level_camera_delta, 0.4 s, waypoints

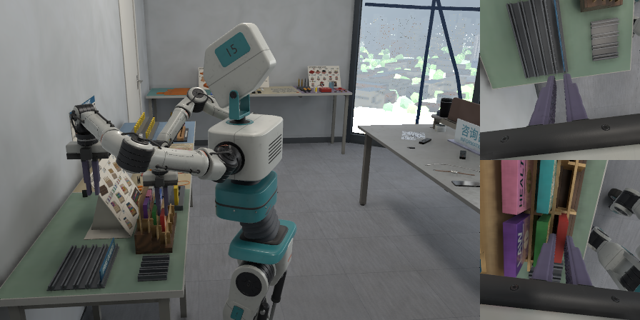R -306 723 1574, 0 100 0, 100 0 8, 15. L -487 541 1347, -1 100 1, 100 1 8, 14. Base. Camera 864, 0 31 95, 100 0 0

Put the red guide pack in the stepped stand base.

R500510499500500500485 L500500500 B500500500
